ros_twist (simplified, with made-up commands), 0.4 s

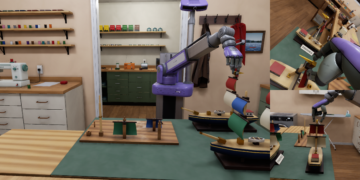R 622 448 305, -2 3 -100, 96 27 -1, 11, tips 16 27 121, 15 71 123, 7 34 79, -9 30 75, -18 31 65. Base. Camera 1688 287 406, -92 -33 -20, -34 94 0

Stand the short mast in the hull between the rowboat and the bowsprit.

twist: {linear: {x: 0.002, y: -0.005, z: 0.040}, angular: {x: 0.00, y: 0.00, z: -0.02}}
gripper: {position: 0.011}
thumb: {thumb_x: -0.003, thumb_y: -0.001, thumb_z: 0.002}
index: {index_x: 0.001, index_y: -0.002, index_z: 0.000}
middle: {middle_x: 0.000, middle_y: 0.005, middle_z: 0.009}
ring: {ring_x: 0.000, ring_y: 0.002, ring_z: 0.003}
little: {little_x: 0.000, little_y: 0.002, little_z: 0.004}
cmd_vel: {linear: {x: 0.000, y: 0.000}, angular: {z: 0.000}}
